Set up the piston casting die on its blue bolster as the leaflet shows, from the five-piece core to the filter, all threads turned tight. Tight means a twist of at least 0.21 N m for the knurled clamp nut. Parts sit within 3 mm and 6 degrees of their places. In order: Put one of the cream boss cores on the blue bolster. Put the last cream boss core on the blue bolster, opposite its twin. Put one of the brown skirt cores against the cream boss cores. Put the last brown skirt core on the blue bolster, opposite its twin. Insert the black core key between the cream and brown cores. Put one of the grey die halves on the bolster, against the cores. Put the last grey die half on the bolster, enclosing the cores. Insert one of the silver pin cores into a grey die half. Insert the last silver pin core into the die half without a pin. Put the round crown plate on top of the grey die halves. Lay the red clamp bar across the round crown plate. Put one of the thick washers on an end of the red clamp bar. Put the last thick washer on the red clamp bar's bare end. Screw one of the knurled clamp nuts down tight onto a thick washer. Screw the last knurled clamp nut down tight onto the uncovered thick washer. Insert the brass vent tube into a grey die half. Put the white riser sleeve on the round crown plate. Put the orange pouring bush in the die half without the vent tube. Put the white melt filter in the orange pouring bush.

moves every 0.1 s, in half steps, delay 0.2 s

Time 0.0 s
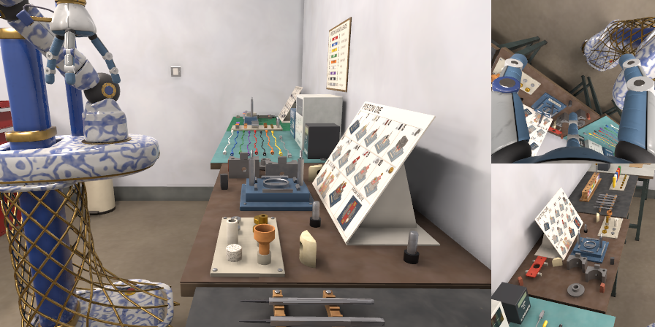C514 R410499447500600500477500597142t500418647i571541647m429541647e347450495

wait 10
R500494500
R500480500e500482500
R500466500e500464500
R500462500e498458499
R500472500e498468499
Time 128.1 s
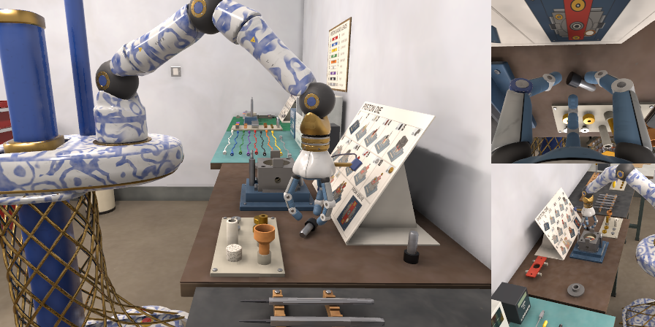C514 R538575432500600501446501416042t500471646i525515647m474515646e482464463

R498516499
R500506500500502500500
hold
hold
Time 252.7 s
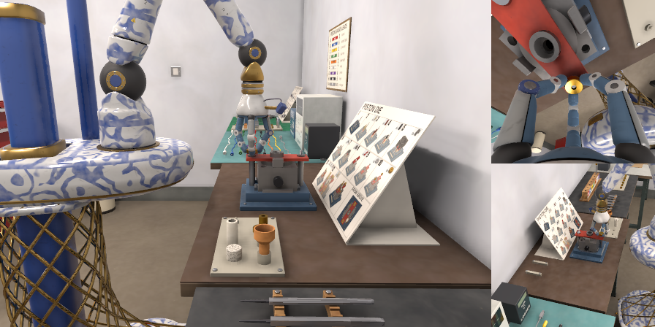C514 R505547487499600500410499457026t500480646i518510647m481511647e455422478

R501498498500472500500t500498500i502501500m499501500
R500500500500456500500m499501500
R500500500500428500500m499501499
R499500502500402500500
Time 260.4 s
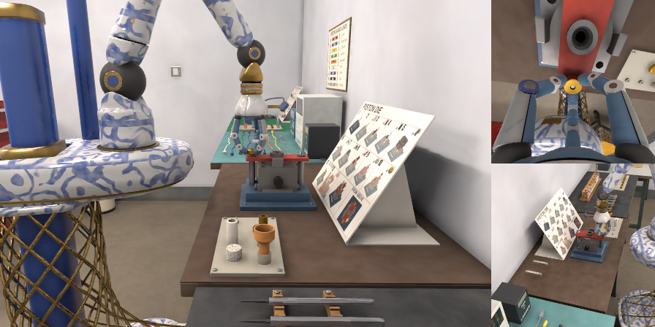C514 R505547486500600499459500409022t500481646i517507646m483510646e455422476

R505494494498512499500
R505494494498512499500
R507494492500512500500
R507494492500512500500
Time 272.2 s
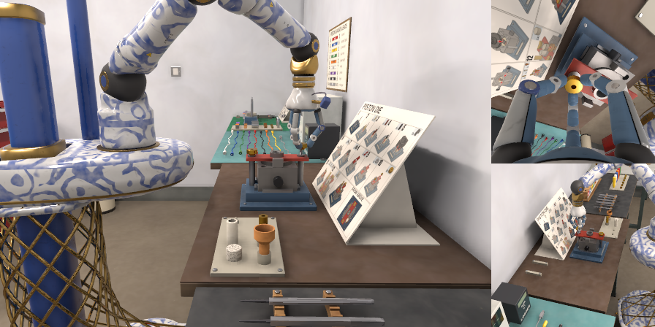C514 R540542485502600501400502502024t500481646i518510646m482510646e480452437

R500512500
R500510500
R500506500
R500500500
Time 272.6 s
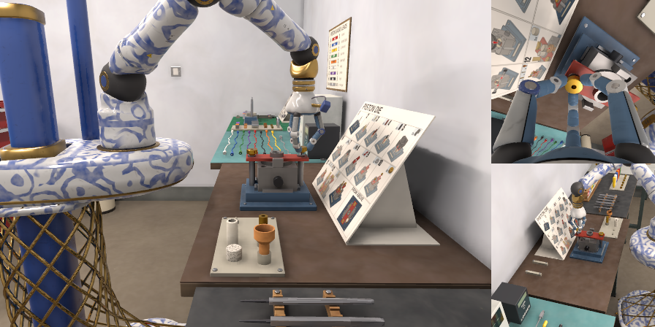C514 R540545485501600501400501502024t500481646i518511646m482511646e481453437

hold
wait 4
R501500498500522500500
R501500498500550500500
R500500500500582500500
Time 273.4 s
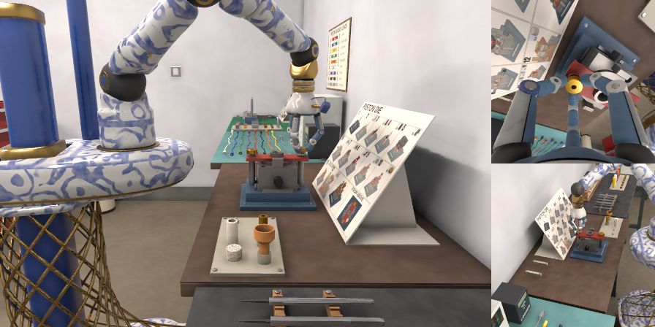C514 R540545485502600501400501508024t500481646i518510646m482511646e481453438

R500500500500604500500
R501500498499616502500
R501500498499618502500e497476534
R500500500500618500500
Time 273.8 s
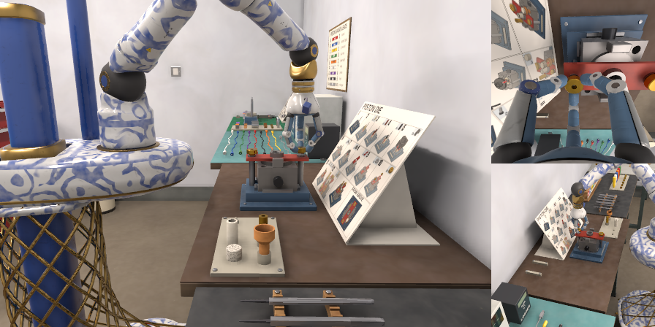C514 R539545485502600500429501570024t500481646i519510646m483511646e479447444

R500500500500616500500
R500500500500618500500
R500500500500618500500i488495495m509492495
R500500500499618502500
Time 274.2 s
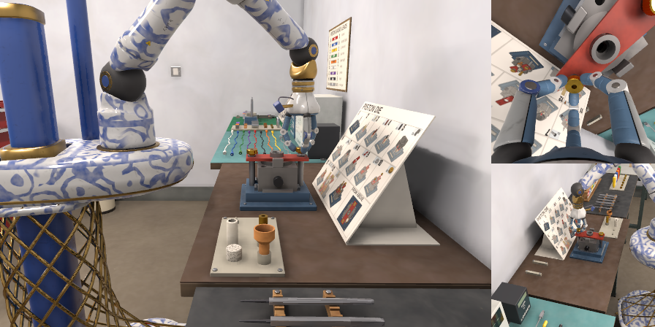C514 R539545485501600499507501600024t500481646i519510646m483511646e478442452

R500500500499618502500e501490530
R500502500500618500500
R501500498500618500500
R502500501500616500500
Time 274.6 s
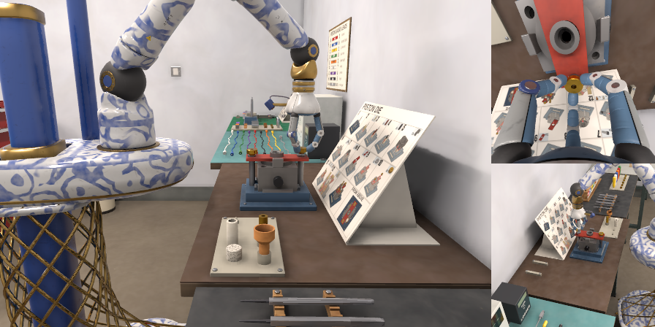C514 R539545486499600499580501560024t500481646i519510646m483510646e478439459

R502500501500616500500
R501500498499618502500i489497496
R501500498499618502500
R500500500500618500500e497496524
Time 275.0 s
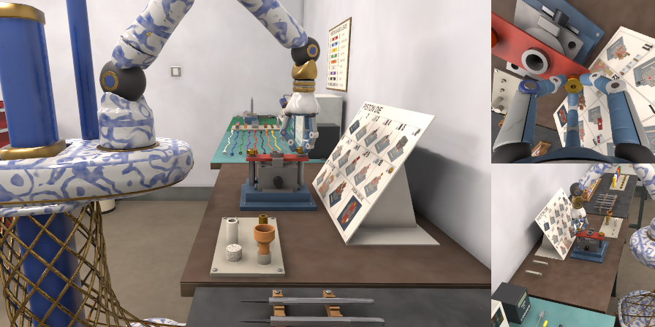C514 R539545486498600500598502479024t500480647i518510646m482509646e477436466

R500500500500618500500
R500502500500618500500
R502502501499616502500
R500500500499616502500
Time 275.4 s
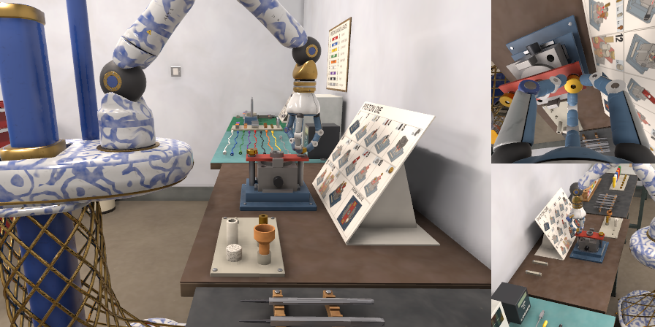C514 R539546486498600502547503412024t500480646i518510646m482509646e477435472

R501500498499618502500
R500500500499618502500t500509496i491495496m511495495e497498524
R502500501499618502500
R501500498498616499500
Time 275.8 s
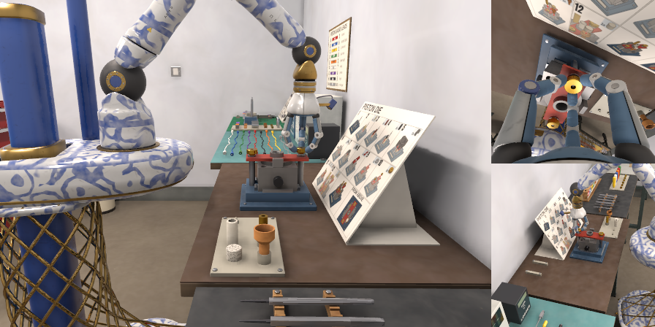C514 R539546486498600503464502407024t500481646i517511646m481510646e476435478

R501500498497618500500
R500502500499618502500
R500502500499614502500e499504550
R498504499499598502500e497514582
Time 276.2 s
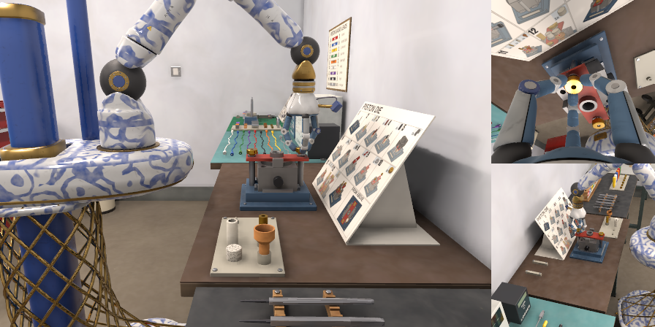C514 R539546486499600503406500467024t500481646i518511646m482510646e475435485

R500502500499576502500e498528609
R502500501500544500500e497526582
hold
hold
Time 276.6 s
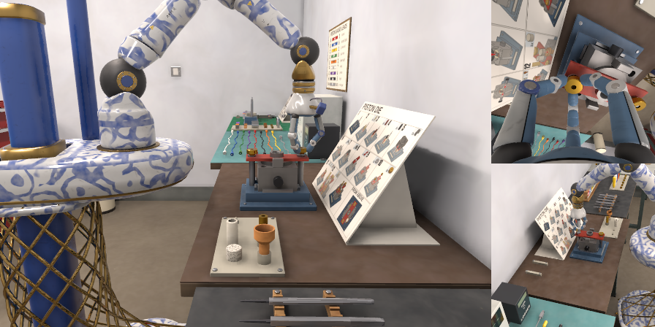C514 R539547486499600504403499523024t500482646i519511646m482511646e475438502

hold
R500502500497496500500t500506498i492496497m508495497
R500502500497494500500t500502499i497498499m503498499e502506513
R500500500499490502500t500499500i501500500m500501500e502506515
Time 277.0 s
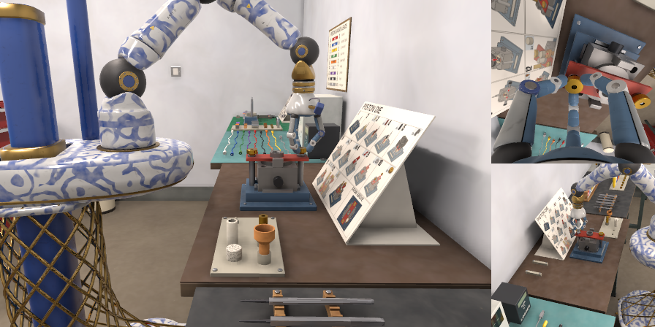C514 R539547486499600503403499522024t500482646i518511646m482511646e475439503

R500500500499484502500t500499500i501500500m499501500
R500502500497472500500t500498500i502501500m499501500
R500502500497454500500m499501500
R500500500499426502500
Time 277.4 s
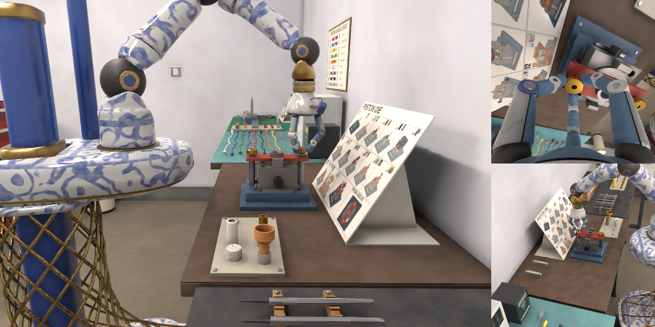C514 R539547486499600502401499510028t500480646i520512646m480512646e475439505

R500498500500402500500
R500498500502392501500
R499500502502390501500i499500500
R500500500500388500500t500498500i500499500
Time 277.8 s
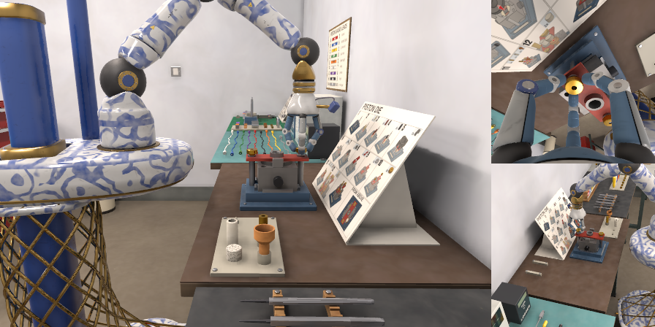C514 R539547486498600501414499448030t500479646i521512646m480513646e475437500

R500498500500386500500
R499498502502388501500
R499500502502388501500
R498500499500388500500i500501500
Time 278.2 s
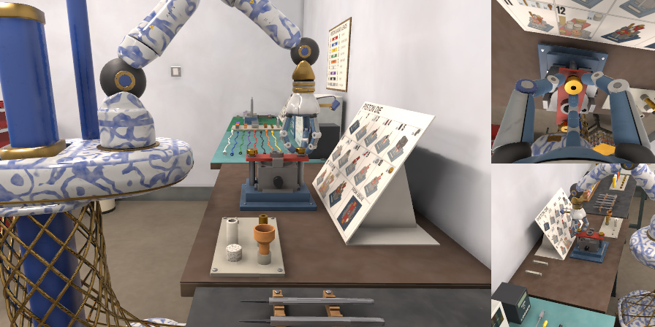C514 R539546487499600501480500402031t500477646i521511646m480513647e475436493

R498500499500388500500
R498498499502388501500
R500498500502390501500
R500500500502388501500t500499500m499500500
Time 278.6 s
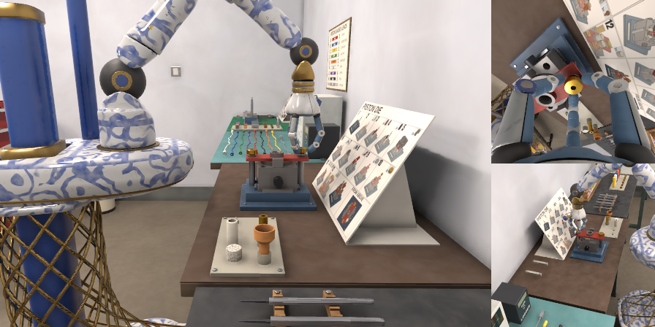C514 R538546486499600500558501419031t500477646i521512646m480513647e475434487

R497500500502388501500
R498500499500388500500
R498500499500388500500
R500500500499388502500
